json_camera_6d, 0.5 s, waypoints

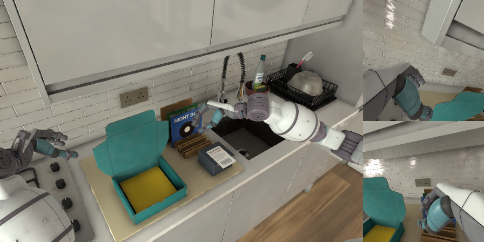R 74 21 1004, -65 70 29, -49 -68 55, 20, tips 21 38 153, 30 78 155, 6 78 154. L -373 83 771, 56 21 80, 66 47 -59, 70, tips 21 -13 154, 30 -103 155, 6 -104 155. Camera 837, 2 -80 -60
{"right": {"position": [0.074, 0.021, 1.004], "rotation": [-0.580, -0.214, -0.786, -0.490, -0.679, 0.546], "gripper": 0.020, "thumb": [0.021, 0.038, 0.153], "index": [0.030, 0.078, 0.155], "middle": [0.006, 0.078, 0.154]}, "left": {"position": [-0.373, 0.083, 0.771], "rotation": [0.496, -0.860, -0.120, 0.664, 0.465, -0.586], "gripper": 0.070, "thumb": [0.021, -0.013, 0.154], "index": [0.030, -0.103, 0.155], "middle": [0.006, -0.104, 0.155]}}

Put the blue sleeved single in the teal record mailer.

{"right": {"position": [0.105, -0.075, 1.107], "rotation": [-0.541, -0.292, -0.788, -0.471, -0.672, 0.572], "gripper": 0.020, "thumb": [0.021, 0.037, 0.153], "index": [0.030, 0.078, 0.155], "middle": [0.006, 0.078, 0.154]}, "left": {"position": [-0.373, 0.083, 0.771], "rotation": [0.497, -0.860, -0.120, 0.663, 0.465, -0.587], "gripper": 0.070, "thumb": [0.021, -0.013, 0.154], "index": [0.030, -0.104, 0.155], "middle": [0.006, -0.104, 0.154]}}
